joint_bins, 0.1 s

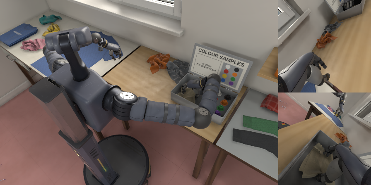R joints 64 61 -74 76 122 -71 -83, 524 -322 28, 1 8 -100, 5 100 8, 69, tips 15 5 125, 24 89 125, 7 89 125, -10 41 66, -21 39 59. L joints 58 72 -61 114 82 -54 -1, 499 272 102, 1 -1 -100, -76 65 -2, 9, tips 15 -30 124, 15 -64 125, 6 -44 74, -10 -40 66, -21 -39 59. Torso joints 601. Base. Camera -259 -649 1006, 47 47 -75, 61 -79 -11

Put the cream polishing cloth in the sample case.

128 128 128 128 128 128 128 203 128 128 128 128 128 128 128 128 128 128 128 128 128 128 128 128 128 128 128 128 128 128 24 128 128 128 128 128 128 128 128 128 128 128 128 128 128 128 128 128 128 128
